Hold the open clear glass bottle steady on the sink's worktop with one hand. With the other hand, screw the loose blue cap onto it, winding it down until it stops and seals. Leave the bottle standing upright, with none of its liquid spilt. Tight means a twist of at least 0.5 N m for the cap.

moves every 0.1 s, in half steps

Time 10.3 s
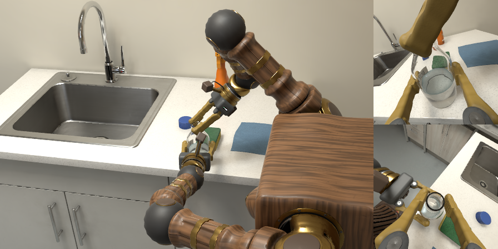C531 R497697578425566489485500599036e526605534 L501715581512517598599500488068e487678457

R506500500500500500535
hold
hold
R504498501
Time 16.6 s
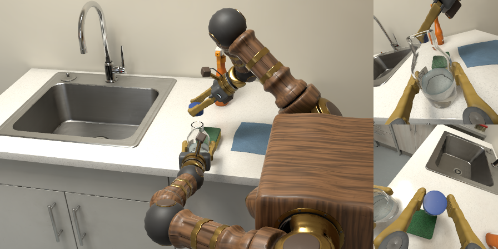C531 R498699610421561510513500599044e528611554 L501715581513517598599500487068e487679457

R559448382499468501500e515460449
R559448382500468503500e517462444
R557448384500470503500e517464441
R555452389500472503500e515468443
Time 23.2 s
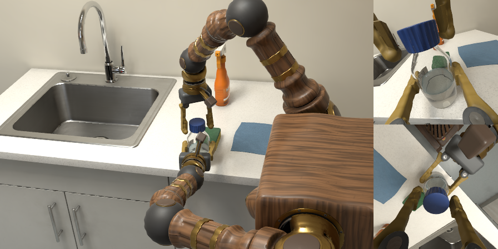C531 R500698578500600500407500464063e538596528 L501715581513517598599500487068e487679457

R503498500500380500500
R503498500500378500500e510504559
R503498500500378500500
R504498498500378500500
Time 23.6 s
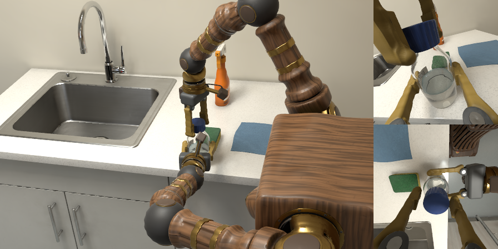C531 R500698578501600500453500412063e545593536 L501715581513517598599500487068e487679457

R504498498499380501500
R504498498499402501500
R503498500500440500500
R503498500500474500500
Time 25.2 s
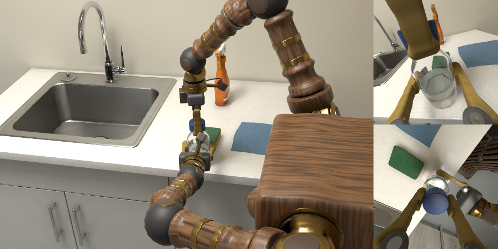C531 R500698578500600500504500400045e552592545 L501715581512517598599500487068e487679457

R503498500500542500500
R503498500500584500500
R503498500501620499500
R503500500503628500500
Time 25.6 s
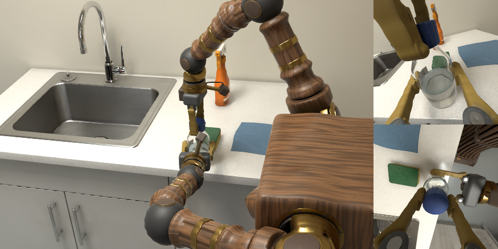C531 R500698578500600499459500409045e548593540 L501715581513517598599500487068e487679457

R503500500503630500500
R503500500503630500500e419534446
R503500500500630500500
R503500500500630500500
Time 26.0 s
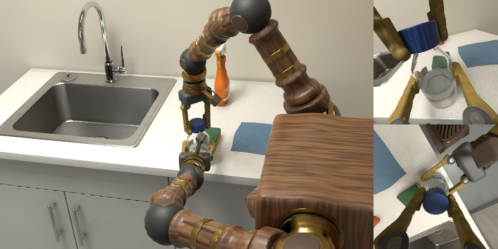C531 R500698578500600500407500462045e540595530 L501715581513517598599500487068e487679457

R503500500500630500500
R503500500503630500500
R503500500503628500500
R503500500503628500500e444542478
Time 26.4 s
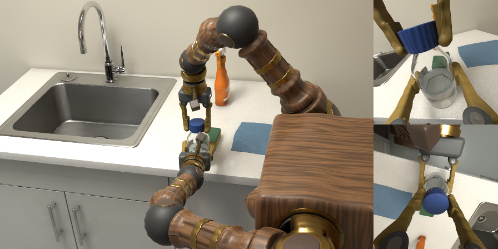C531 R500699578501600500407501536045e532599521 L501715581513517598599500487068e487679457

R503500500501630501500e457532493
R504500501501630501500e469524507
R504500501501630501500e475520512
R503500500501630501500e481518515
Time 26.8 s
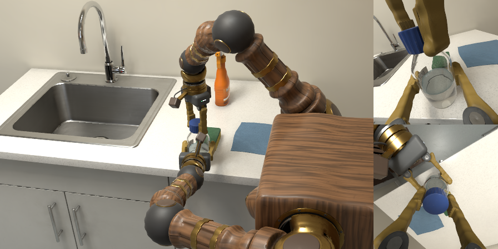C531 R500699578501600500457501590045e529601519 L501715581513517598599500487068e487679457

R503500500501630501500e478518512
R503500500501626501500e478518512
R503500500501604501500e478518512
R503500500501576501513
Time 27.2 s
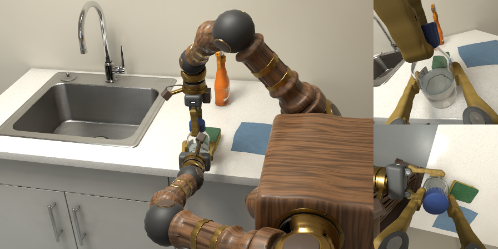C531 R500699578501600500524500597045e530601520 L501715581513517598599500487068e487679457

R503498500501544501500
hold
R504498498
R506498500500492500500
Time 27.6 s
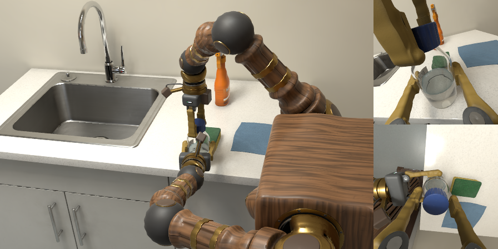C531 R500699578500600500537500593058e529601519 L501715581513517598599500487068e487679457

R506498500500456500500
R503498500500414500500
R503498500500382500500
R503498500500368500500
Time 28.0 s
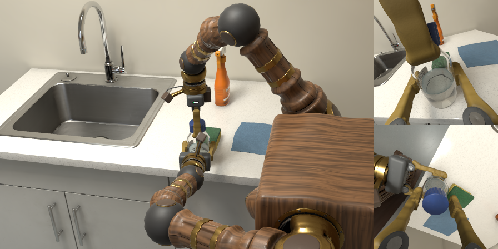C531 R500699578501600500489500599058e533599523 L501715581513517598599500487068e487679457

R504498498500366500500
R504498498499364501500
R503498500499366501500
R503498500499366501500e522500576
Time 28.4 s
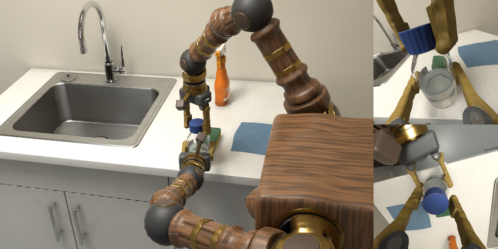C531 R500699578500600500422500562058e541594532 L501715581513517598599500487068e487679457

R503498500500366500500
R503496500500366500500
R504498498500366500500
R504498498500366500500
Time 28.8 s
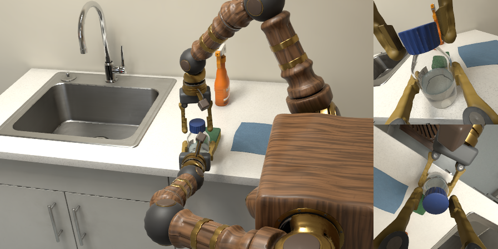C531 R500699578501600500401500488058e549593543 L501715581513517598599500487068e487679457

R504498498500366500500
R503498500500366500500
R503498500500366500500e514530579
R503498500499366501500
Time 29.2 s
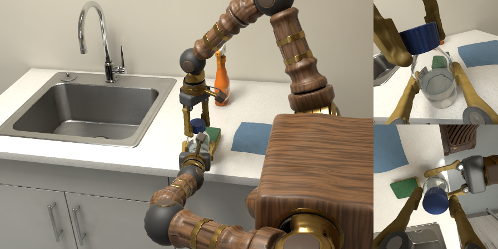C531 R500699578501600500438500421058e557594553 L501715581513517598599500487068e487679457

R504498501499366501500
R504498501500366500500
R503498500500366500500
R503498500500366500500
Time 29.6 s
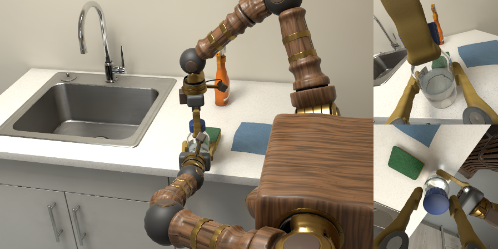C531 R500699578500600500502500400058e564598565 L501715581512517598599500487068e487679457

R504498498500366500500
R506498500500370500500
R504498498500394500500e490548554
R503498500500424500500
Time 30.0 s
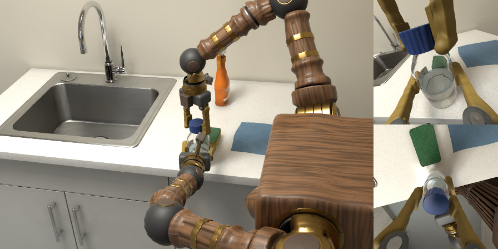C531 R500699578501600500574499433058e569604574 L501715581512517598599500487068e487679456

R504498501501458501500
hold
R506498500500494500500
R504498498500500500460
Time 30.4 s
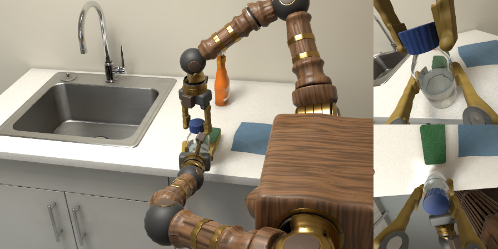C531 R500699578500600500582500443058e571607577 L501715581512517598599500487068e487679457

R504498498500500500460
R504498498500500500460
R504498501500500500460
R504496501500508500490
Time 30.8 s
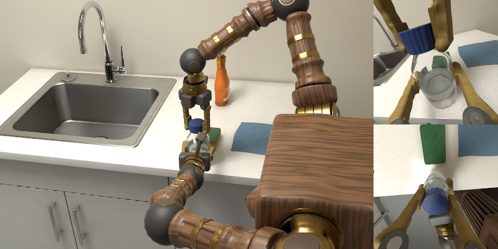C531 R500699578501600500582499443046e571607577 L501715581512517598599500488068e487679457

R504498501500544500490
R503498500500586500490
R504498498500618500500
R503498500501630501500
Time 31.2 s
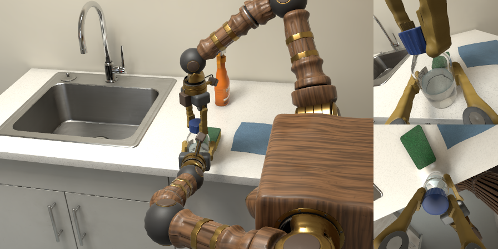C531 R500699578500600499555499416046e568603572 L501715581513517598599500487068e487679457

R503498500503634500500
R503498500501634499500e428482446
R503498500500634500500
R503498500500634500500
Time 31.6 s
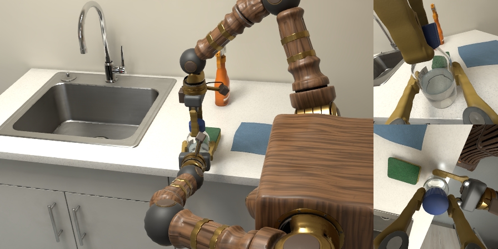C531 R500699578500600500470500404046e562597562 L501715581513517598599500487068e487679457

R503498500501634501500
R503498500500634500500
R503498500500634500500
R503498500500634500500
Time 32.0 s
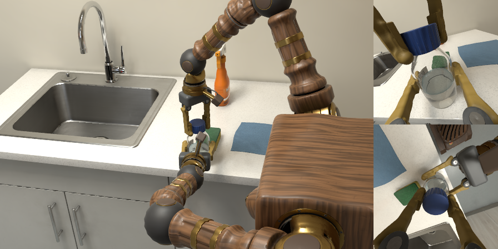C531 R500699578500600500412500453046e555594550 L501715581513518598599500487068e487678457

R503498500500634500500e425512451
R503498500503634500500
R503498500501634501500
R503498500501634501500
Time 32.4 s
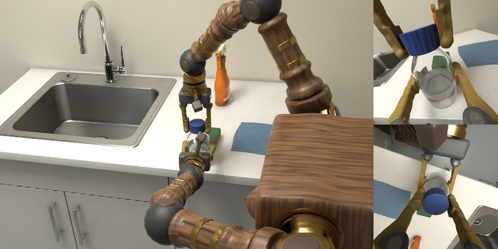C531 R500699578501600499404501530046e547593540 L501715581513517598599500487068e487678457

R503498500501634501500
R503498500503632500500
R503498500503632500500
R503498500503630500500e428540457
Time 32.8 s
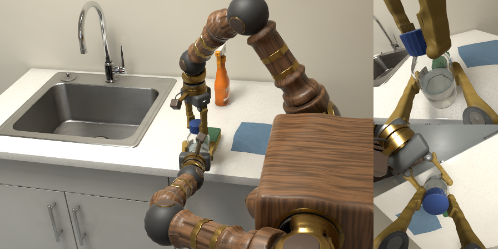C531 R500700578501600499453501588046e539595530 L501715581513517598599500487068e487679457

R503498500503622500500
R503498500501606501500
R501498501501572501500 L511492497501498501500
R504498501501538501500
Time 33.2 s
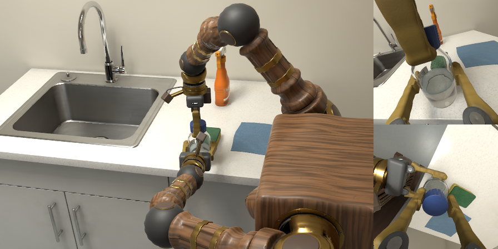C531 R500700578500600499505501600045e533599523 L502715581515517597599499485068e487680456

hold
L507492496
hold
R503498500
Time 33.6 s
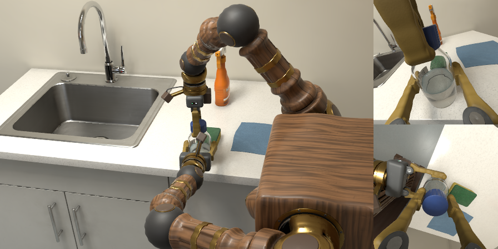C531 R500700578500600500507500600044e532599523 L502715581515517597599499485068e487681456

R503498500500504500532 L506492497501496501532
hold
hold
hold
